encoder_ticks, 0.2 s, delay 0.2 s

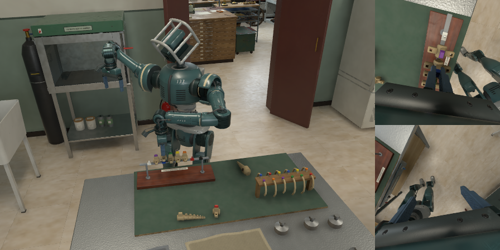R joints 0 119 33 123 -48 98 -136, 289 -300 415, 0 0 -100, 0 -100 0, 110. L joints 85 38 -86 105 86 -92 15, 443 140 189, 1 0 -100, -78 -62 -1, 9. Torso joints 493. Base. Camera 1482 947 1079, -74 -46 -49, -51 86 -3
2050,3400,2418,3442,1501,3163,503,110,3020,2486,1064,3245,3030,1006,2219,9,493,0,0,2048

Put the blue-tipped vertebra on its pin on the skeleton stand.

2050,3400,2418,3442,1501,3163,503,110,3007,2485,1058,3244,3016,1017,2218,0,493,0,0,2048
